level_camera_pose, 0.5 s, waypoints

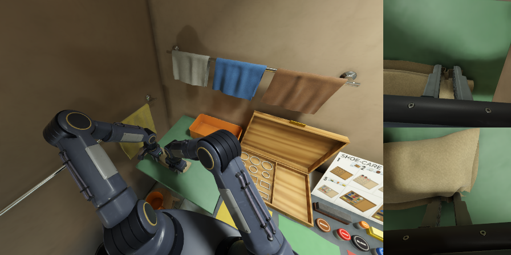R -85 722 354, 0 100 0, 86 0 -50, 18. L -227 722 435, 0 100 1, -87 0 50, 17. Base. Head 15 45. Camera 735, 0 71 71, 100 0 0
R479681339500600500586500450018 L443681359500600501413500550017 B500500500 E500500

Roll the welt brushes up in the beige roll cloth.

R478681339500600500587500450008 L444681358500600500413500550008 E501500
